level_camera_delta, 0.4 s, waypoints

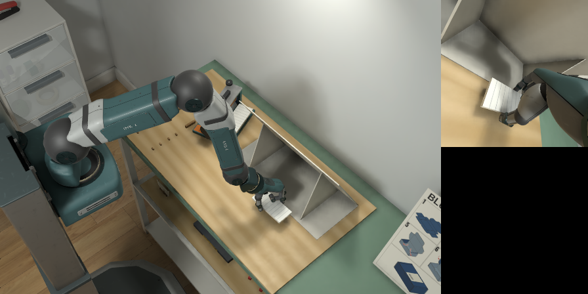R 129 1412 883, 7 98 -17, 94 0 35, 38, tips 15 10 124, 15 83 125, 6 44 70. Base. Camera 1467, -2 78 62, 100 2 0

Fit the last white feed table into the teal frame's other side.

R499501500483476491496t500503500i501496500m500500500 B500500500
